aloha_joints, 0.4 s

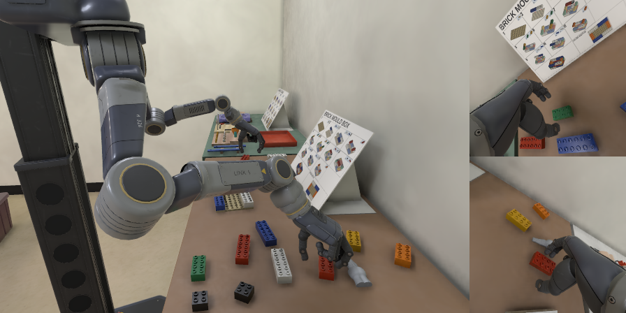R joints 85 50 -108 91 13 -59 69, 462 -398 32, 0 0 -100, 79 -61 1, 58, tips 15 10 124, 24 83 125, 6 84 125, -10 40 66, -21 39 60. L joints 52 41 -68 85 38 -63 -1, 563 219 107, 0 0 -100, -95 32 0, 58, tips 15 -10 124, 23 -83 125, 6 -83 125, -10 -40 66, -21 -39 59. Torso joints 638. Base. Camera 97 -820 465, 33 89 -32, 93 -36 -3
[0.902, 0.710, -1.179, 1.482, 0.670, -1.105, -0.025, 0.61, 0.015, -0.010, 0.124, 0.023, -0.083, 0.125, 0.006, -0.083, 0.125, -0.010, -0.040, 0.066, -0.021, -0.039, 0.059, 1.478, 0.877, -1.879, 1.596, 0.229, -1.036, 1.205, 0.60, 0.015, 0.010, 0.124, 0.024, 0.083, 0.125, 0.006, 0.084, 0.125, -0.010, 0.040, 0.066, -0.021, 0.039, 0.060, 0.638, 0.000, 0.000, 0.000]

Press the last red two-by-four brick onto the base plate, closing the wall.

[0.903, 0.709, -1.179, 1.482, 0.670, -1.105, -0.025, 0.60, 0.015, -0.010, 0.124, 0.023, -0.083, 0.125, 0.006, -0.083, 0.125, -0.010, -0.040, 0.066, -0.022, -0.040, 0.058, 1.450, 0.884, -1.852, 1.560, 0.249, -1.021, 1.190, 0.61, 0.015, 0.011, 0.124, 0.024, 0.083, 0.125, 0.006, 0.084, 0.125, -0.010, 0.040, 0.066, -0.021, 0.039, 0.059, 0.638, 0.000, 0.000, 0.000]
